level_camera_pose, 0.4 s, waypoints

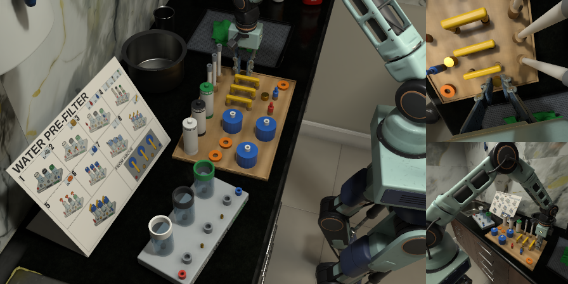R 101 1050 1219, 0 100 1, -96 0 29, 23. Base. Camera 1082, 0 75 66, 100 0 0
R525763555500600501404500529023 B500500500

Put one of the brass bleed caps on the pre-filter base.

R526750551500600501403500524000
